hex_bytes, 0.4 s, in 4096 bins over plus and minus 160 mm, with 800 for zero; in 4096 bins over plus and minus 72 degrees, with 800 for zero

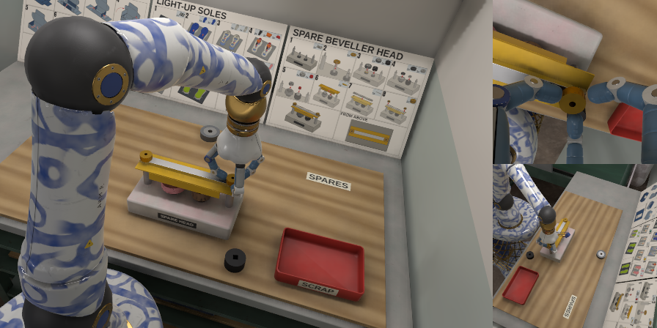R 47 588 578, -1 100 1, 92 1 -39, 30, tips 0 -23 132, 20 12 132, -20 12 132. Base. Camera 721, 9 67 73, 99 -13 0

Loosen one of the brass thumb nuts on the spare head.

7FE7FB7ED800800800F5C80091D76E6B274670894B742711800800800
